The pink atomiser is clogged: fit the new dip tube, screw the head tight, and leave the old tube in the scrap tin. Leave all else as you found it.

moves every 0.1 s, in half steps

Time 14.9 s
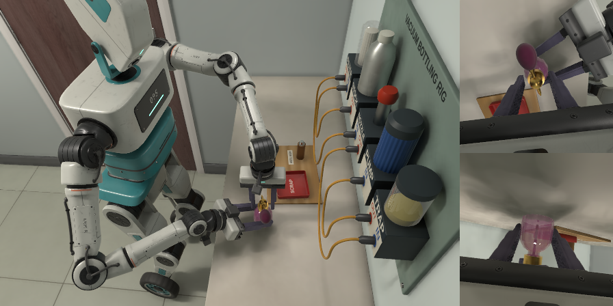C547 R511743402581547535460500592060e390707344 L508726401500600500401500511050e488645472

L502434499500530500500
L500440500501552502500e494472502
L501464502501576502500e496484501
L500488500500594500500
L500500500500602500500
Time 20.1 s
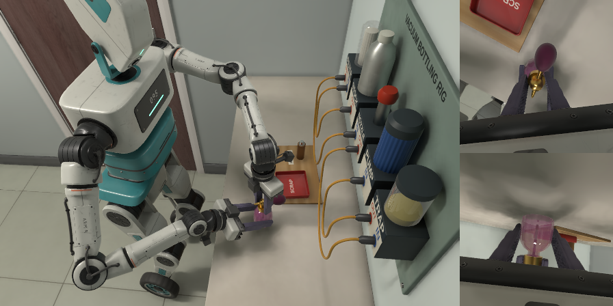C547 R511743402581547535460500592060e390707344 L508730401500600500565500424035e490654473

L499500498500394500500
Re501502502 L499500498500394500500e499494498
L500500500502394499500
L500500500502394499500
L500500500500394500500e500496500
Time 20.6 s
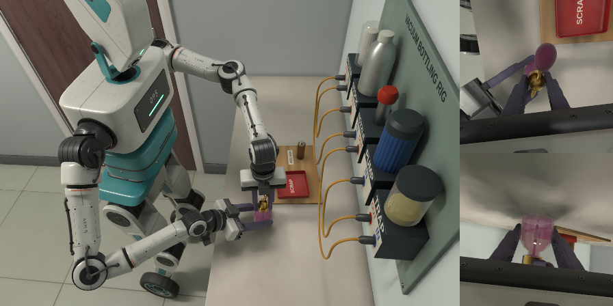C547 R511743402581547535460500592060e390707344 L508730401500600500599500513035e490653473

L500500500500392500500
L500500500500392500500
L500500500502394499500e496494495
L500500500502394499500
L500500500500394500500
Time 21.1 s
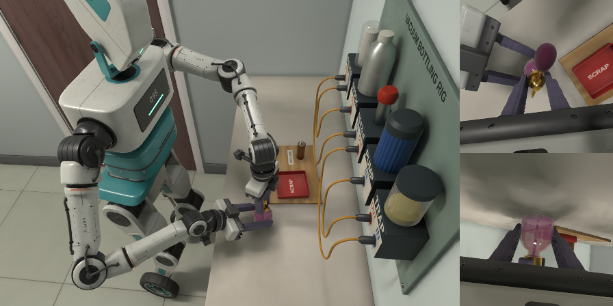C547 R511743402581547535460500592060e390706344 L508730401500600500542500591035e490652473

L500500500500394500500e498490497
L502500499500394500500
L500500500502394499500
L500500500500394500500
L500500500500392500500e498492497
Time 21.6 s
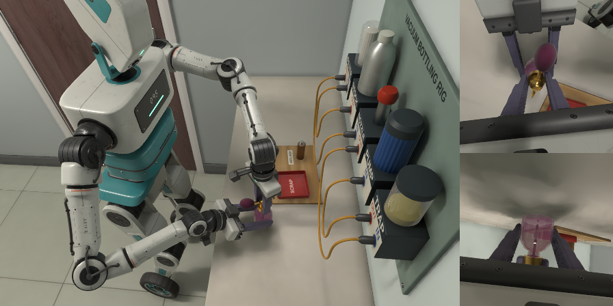C547 R511743402581547535460500592060e390707344 L508730401500600500447500585035e490650473

L500500500500392500500
L500500500500396500500
L500500500500412500500
L500500500501432502516
L500500500501462502500e496496495
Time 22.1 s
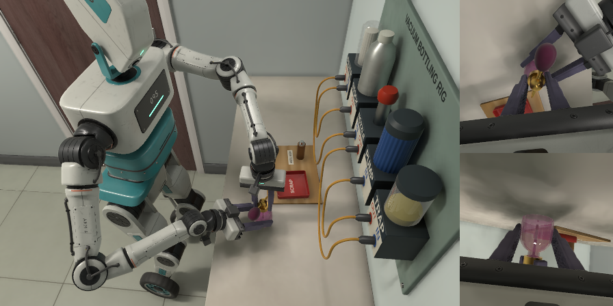C547 R511743402581547535460500592060e390707343 L508730401500600500402500519035e489649472

L500500500500486500500
hold
hold
hold
L500474500500506500500
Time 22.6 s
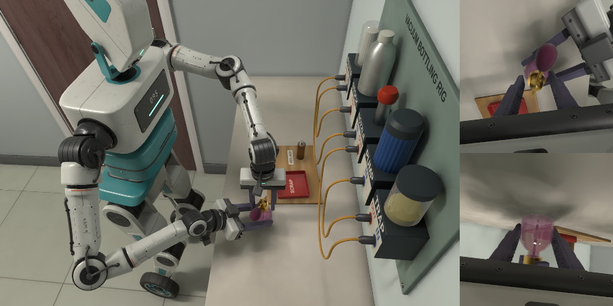C547 R511743402581547535460500592060e390707344 L508729401500600500400500508051e489648472

L500446500500512500500
L501434502500530500500
L500440500500554500500
L500464500501578502500e496486498
L500488500501594502500e498498497
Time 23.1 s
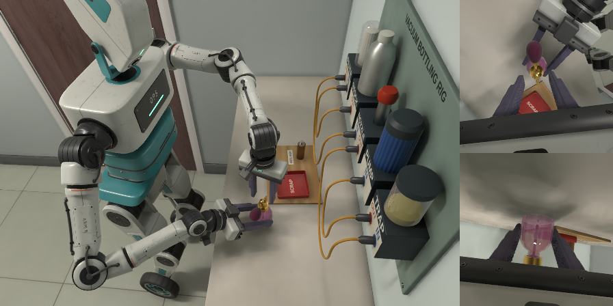C547 R511743402581547535460500592060e390707344 L508716401500600500416500554051e489642473

L500500500500602500500e501504502
L500502500500604500500
L500502500500604500500
L500500500500604500500e501502502
L500500500500606500500
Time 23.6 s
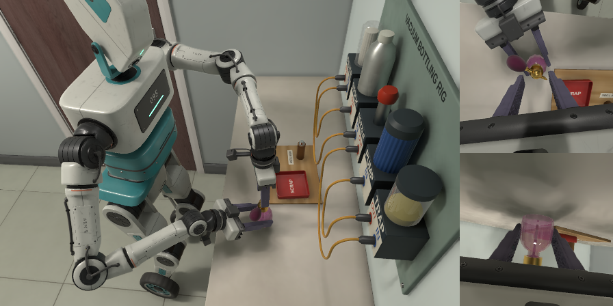C547 R511743402581547535460500592060e390707344 L508716401500600500498500600051e489644474

L500500500500606500500
L500502500500604500500
L500500500500604500500e500504497
L500500500500604500500
L500500500500604500500
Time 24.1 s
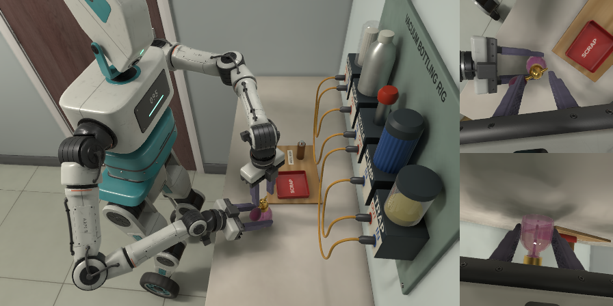C547 R511743402581547535460500592060e390707344 L508716401500600500577500564051e490646474

L500500500500604500500e500502500
L500500500500604500500
L500500500500604500500
L500502500500602500500e500504500
L500508500500592500500
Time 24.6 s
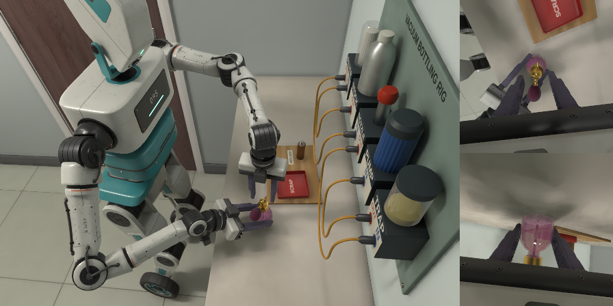C547 R511743402581547535460500592060e390707344 L508716401500600500593500464051e490647474

L500518500500578500500
L500544500500552500500
L502564499499526498500e502526499
L500558500e502524499
L500538500500502500472
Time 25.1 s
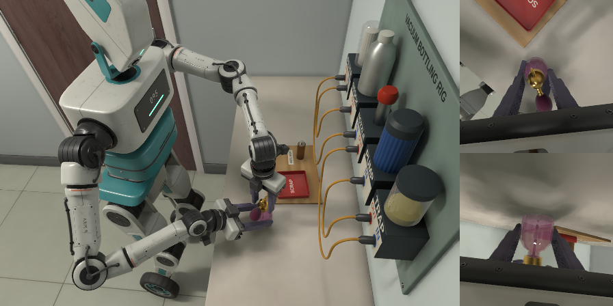C547 R511743402581547535460500592060e390707344 L508729401500600500576500435051e490653473

L500518500
hold
hold
L500500500
hold
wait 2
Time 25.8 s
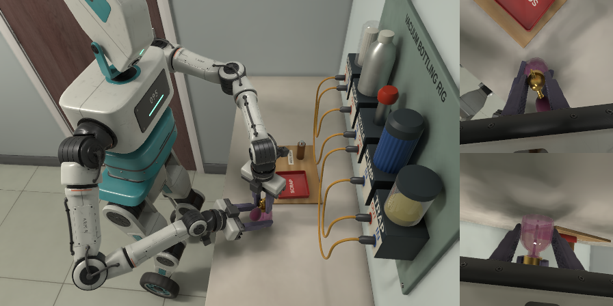C547 R511743402581547535460500592060e390707344 L508730401500600500576500435034e490654473

L500500500500472500500
L500500500500442500500
L500500500500418500500
L500500500500402500500e502494499
L500500500500394500500
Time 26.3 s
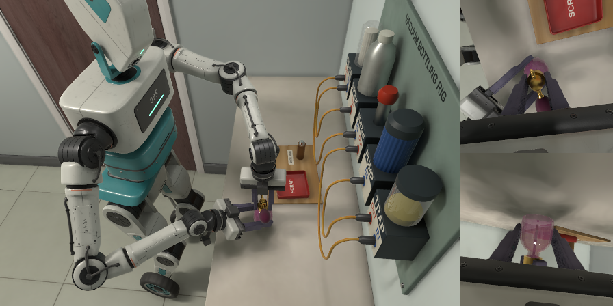C547 R511743402581547535460500592060e390707344 L508730401500600500599500487034e490654473

L500500500502392499500
L500500500502390499500e500494497
L500500500500390500500
L500500500500392500500
Re500504500 L500500500502392499500e498494497
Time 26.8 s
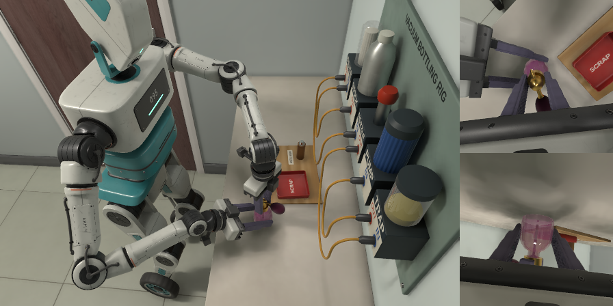C547 R511743402581547535460500592060e390706344 L508730401500600500562501578034e490653473

L500500500502392499500
L500500500500392500500
L500500500500392500500e499494498
L500498500500392500500
L500498500502392499500
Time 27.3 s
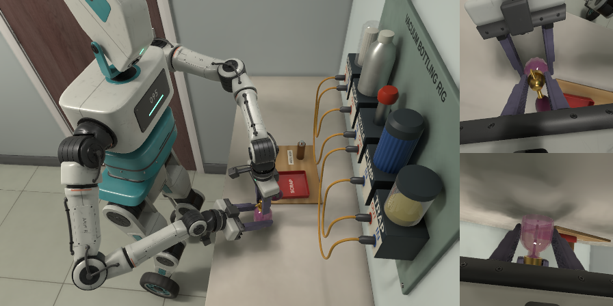C547 R511743402581547535460500592060e390707344 L508730401500600499466501594034e490652473

L500496500500390500500e498490494
L500496500500390500500
L500494500500394500500
L500494500500410500500
L500494500500430500500e498492494
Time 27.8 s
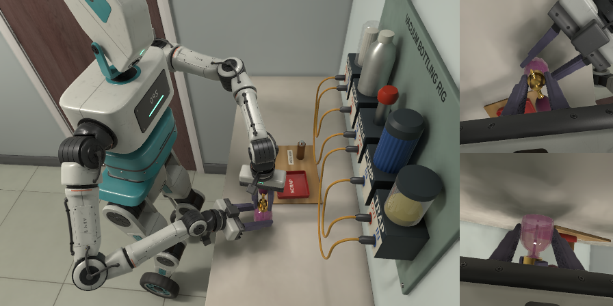C547 R511743402581547535460500592060e390707344 L508729401500600500403501526034e490651473

L500496500500460500500
hold
hold
hold
L500500500
hold
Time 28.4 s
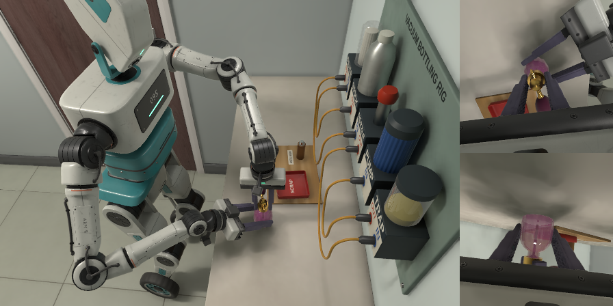C547 R511743402581547535460500592060e390707344 L508730401500600500400500509034e490650473

hold
hold
L500500500
hold
hold
hold
L500500500500500500516
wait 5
L500494500
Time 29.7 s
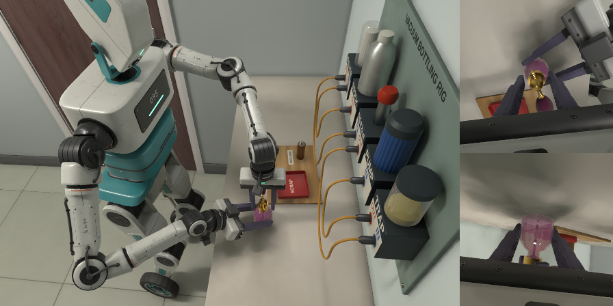C547 R511743402581547535460500592060e390707344 L508730401500600500400501509050e490650473

L500470500501504502500
L500444500501514502500
L500436500500534500500
L498444501500556500500
L500468500500582500500
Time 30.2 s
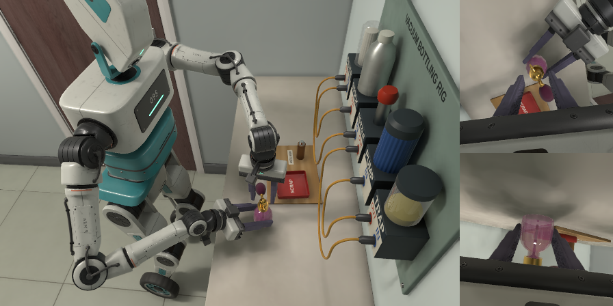C547 R511743402581547535460500592060e390707344 L508717401500600500406500533050e489644474

L500490500500600500500e500496500
L501500502500606500500e502500499
L500502500500608500500
L500502500501608502500
L500502500501608502500e498504497
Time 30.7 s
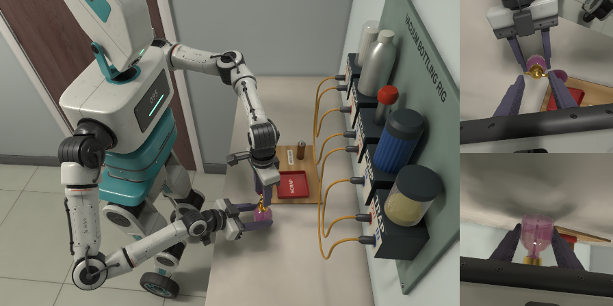C547 R511743402581547535460500592060e390707344 L508716401500600500466500594050e490645474

L500500500500608500500
L500498500500608500500
L500500500500608500500
L500500500500608500500e500500500
L500500500500608500500
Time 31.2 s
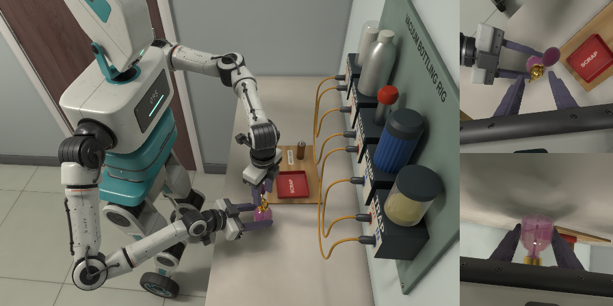C547 R511743402581547535460500592060e390707344 L508716401500600500570500572050e490646474

L500502500500604500500
L500510500500594500500
L500522500500578500500e501512502
L500546500500550500500e501520502
L500564500500524500500e500530497
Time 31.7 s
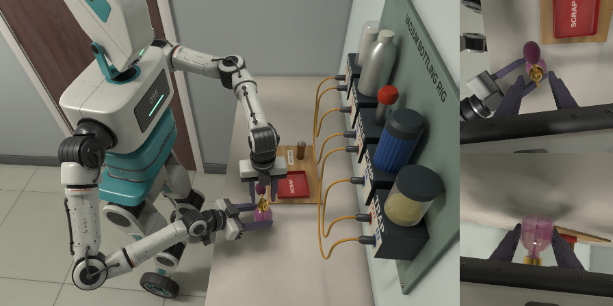C547 R511743402581547535460500592060e390707344 L508721401500600500600500503050e490650474

L500556500500510500500
L500536500500502500472
L500516500
hold
hold
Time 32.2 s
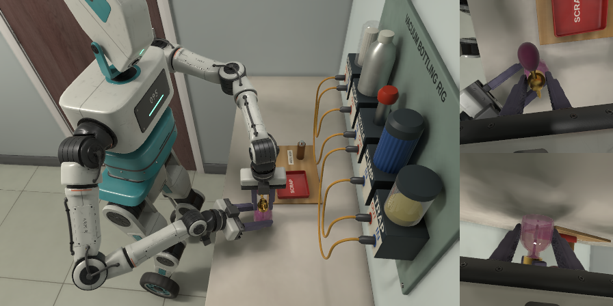C547 R511743402581547535460500592060e390707344 L508730401500600500600500498038e490654473

hold
hold
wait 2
L500500500500476500500
L500500500500448500500
L500500500500424500500
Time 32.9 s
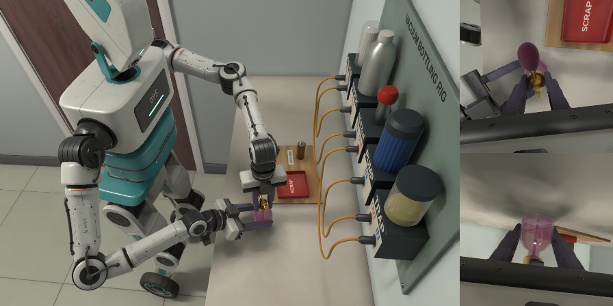C547 R511743402581547535460500592060e390707344 L508730401500600500597500524034e490655473

L500500500500408500500e502494499
L500500500502402499500
L500500500502400499500
L500500500500400500500
L500500500500402500500e502494499
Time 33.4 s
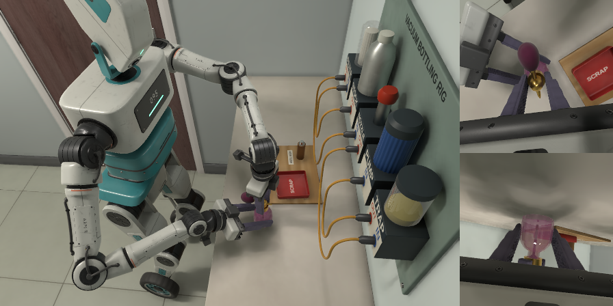C547 R511743402581547535460500592060e390707344 L508730401500600500539501592034e490654474

L500500500502402499500
L500500500502400499500
Re500502500 L500498500500400500500e500494500
L500498500500402500500
L499496498500402500500
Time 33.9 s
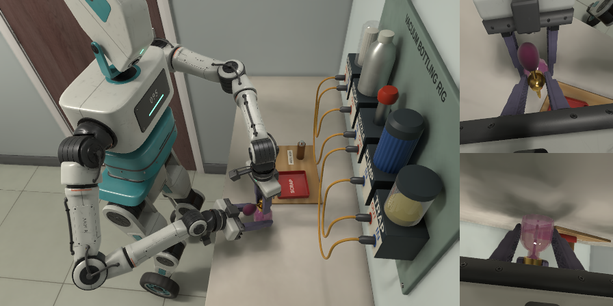C547 R511743402581547535460500592060e390707344 L508729401500600500458500591034e490653473

L500496500500400500500e500494503
L500496500499400498500
L500496500499404498500
L500498500500418500500e498492501
L500500500500436500500
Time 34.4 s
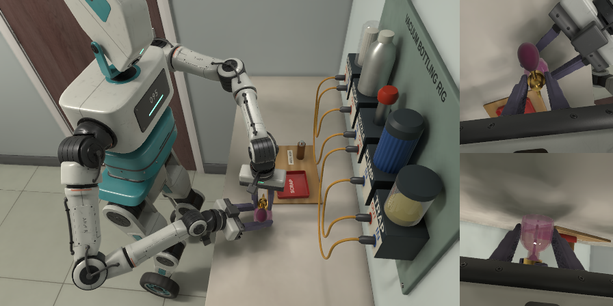C547 R511743402581547535460500592060e390707344 L508729401500600500403500524034e490651473

L500500500500464500500
hold
L500498500
hold
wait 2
L500494500
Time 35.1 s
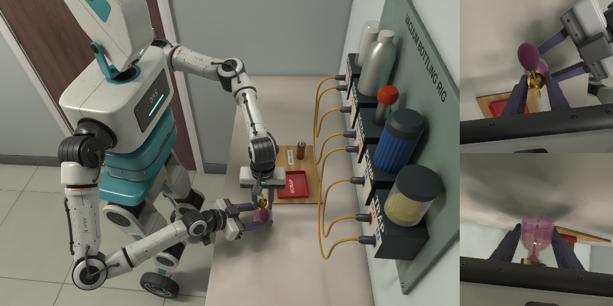C547 R511743402581547535460500592060e390707344 L508729401500600500400500509034e490651473

L500488500
L500478503500502500500
L499470508502506499500
L494466522504520495500
L489468538507534492500
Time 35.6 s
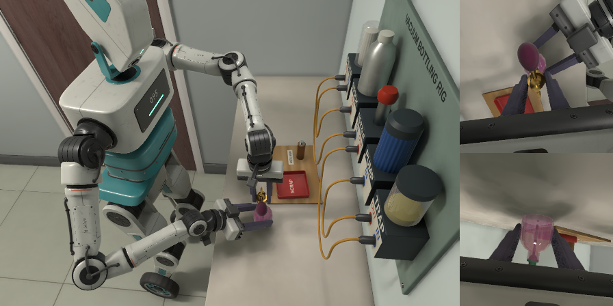C547 R511743402581547535460500592060e390707344 L507721404503600502402503520034e491647475

L484472559513548488500e517458542
L482482573518560487500e515456544
L479500576522562489500e513470540
L481520572523560490500
L483544565523554490500
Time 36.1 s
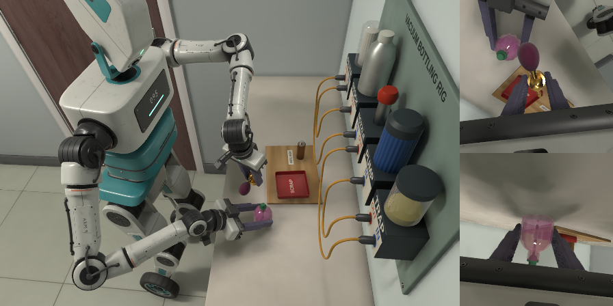C547 R511743402581547535460500592060e390707344 L502722423520597513427505569034e495638487

L485562556520546493500
L486576545518536497500
L491578534515528496500
L494570522510520497500e500528490
L495558514504512499500e500522493
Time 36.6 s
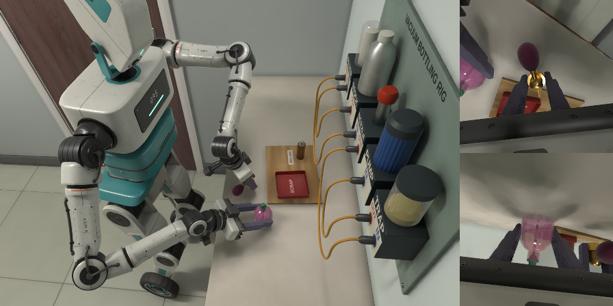C547 R511743402581547535460500592060e390707344 L500741433528594519450497586034e496645487

L498544507
L500530503
L500516500500500500500
L500508500500500500516
hold
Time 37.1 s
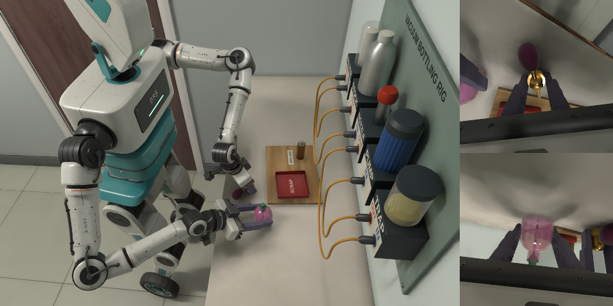C547 R511743402581547535460500592060e390707344 L499747434528594519451497587034e496649486

L500500500
hold
hold
hold
hold
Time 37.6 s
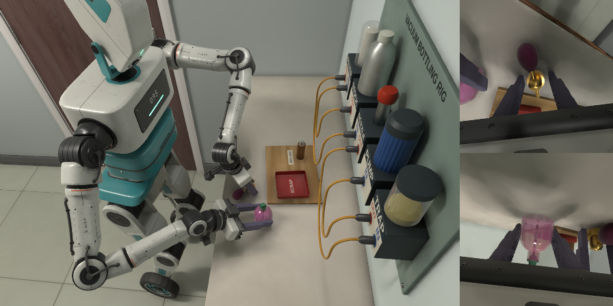C547 R511743402581547535460500592060e390707344 L499747434528594519451497587050e496649486

hold
hold
hold
L498492497
L494480495
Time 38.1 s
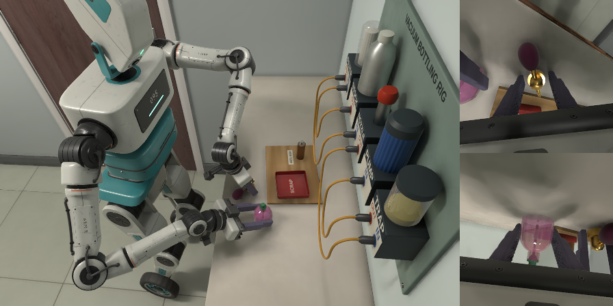C547 R511743402581547535460500592060e390707344 L499747434528594519451497587050e496649486

L490464490
L488450487497498502500
L492442479489494508500
L497438470481492514484
L503442460471488522500e514482549
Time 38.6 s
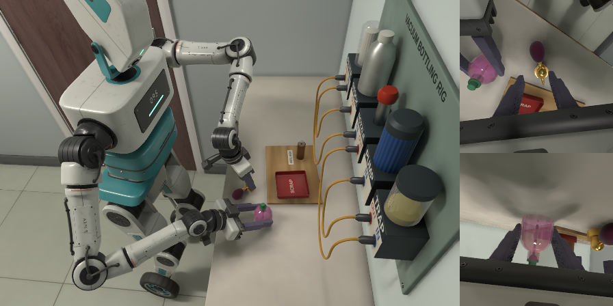C547 R511743402581547535460500592060e390707344 L497733429522597512448501585050e497643490

L511448454463484527500e517494560
L517458452461482531500
L516468451461480534500
L517478450460480537500
L517484450460482537500
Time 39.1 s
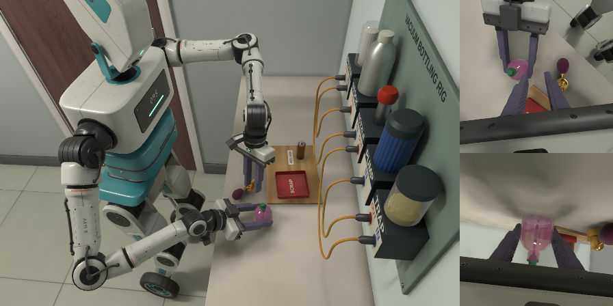C547 R511743402581547535460500592060e390707344 L501722414490596474430512570034e501648505

L517490450463482537500
L517490450464482539500
L518492454467484540500
L517494460470486537500
L512500466476490531500
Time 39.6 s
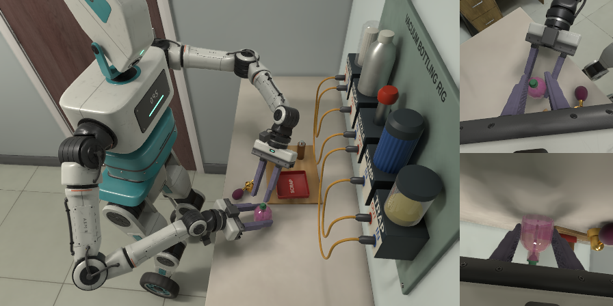C547 R511743402581547535460500592060e390707344 L506719403466577446418504557034e501665509

L508508474483494520500
L505516486491496512500
L501522494496498505500
L500524497e496508501
L499522498e499504498
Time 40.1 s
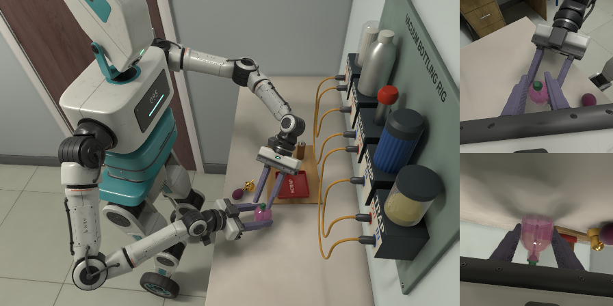C547 R511743402581547535460500592060e390707344 L507724399460568439416500554034e500672507

L500514500500500500500
L500508500500500500466
hold
L500502500
hold
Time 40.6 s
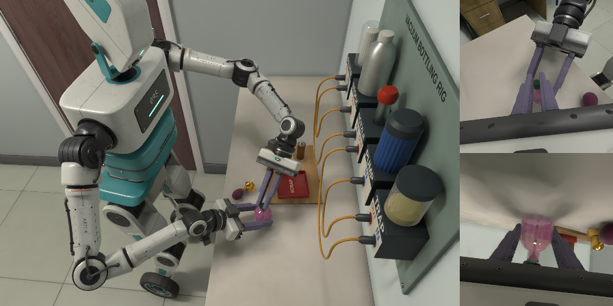C547 R511743402581547535460500592060e390707344 L507726399460568439416500555013e500673507

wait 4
L500498500
L500496500
L500488500
L500478500
L500464500498500501500
L499450498
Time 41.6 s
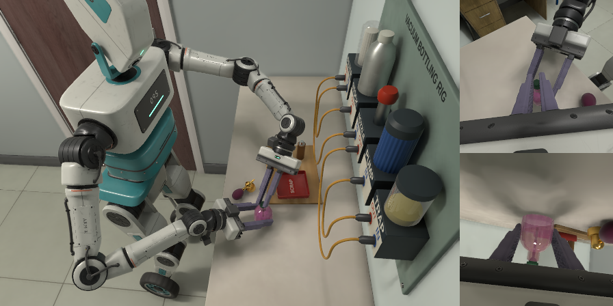C547 R511742402581547535460500592060e390707344 L507724399461569439416500554013e500671507

L500444503
L501442502
L504444505500504493500
L508452511497510482500e505466514
L514468522494518469500e505466524
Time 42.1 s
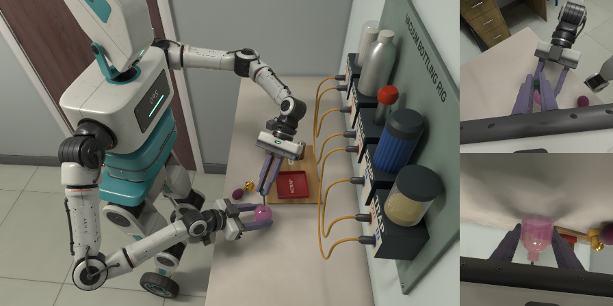C547 R511743402581547535460500592060e390707344 L508707400463570439418506557013e502663509

L521484532492528456500e504474529
L527500540493536443500e503478535
L533508545494544435500
L534514549497548432500
L535514551501550432500
